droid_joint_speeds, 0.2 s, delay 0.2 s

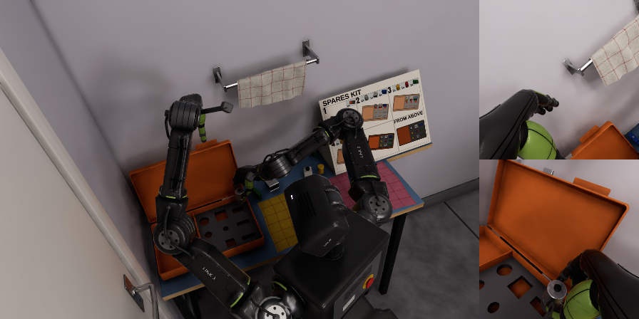R joints 110 41 -93 127 61 -72 105, 454 -46 117, 16 37 -92, 99 -8 14, 15, tips 15 26 124, 15 66 125, 6 45 63, -10 43 56, -22 41 51. L joints 125 13 -51 63 80 -93 22, 481 15 470, 28 -19 -94, -77 54 -34, 96, tips 15 12 123, 21 -106 124, 4 -106 125, -13 -107 122, -28 -104 102. Torso joints 230. Base. Camera -311 444 1152, 60 -40 -69, -67 -73 -15

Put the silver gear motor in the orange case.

[-0.08, -0.73, -0.01, -0.59, -0.06, -0.30, 0.36, 1.00, 0.000, 0.000, 0.000, 0.000, 0.000, 0.000, 0.000, 0.000, 0.000, 0.000, 0.000, 0.000, 0.000, 0.000, 0.000, 0.00, 0.00, 0.00, 0.00, 0.00, 0.00, 0.00, 0.00, 0.000, 0.000, 0.000, 0.000, 0.000, 0.000, 0.000, 0.000, 0.000, 0.000, 0.000, 0.000, 0.000, 0.000, 0.000, 0.000, 0.000, 0.000, 0.00]
